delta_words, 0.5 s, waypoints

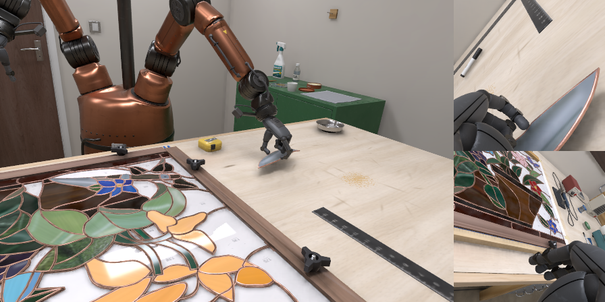R -575 167 797, 0 100 0, -22 0 -98, 81, tips 13 -10 103, 18 89 104, 3 90 105, -11 90 102. L 158 348 821, 0 100 0, -77 0 64, 22, tips 13 -15 91, 14 -62 92, 5 -37 53, -9 -36 48. Camera 351, 2 38 93, 100 -6 0

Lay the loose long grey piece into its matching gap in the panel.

R right 0 L left 53 up 62 near 18 cw 4 close 15t500491498i501510497m500500500r500500501
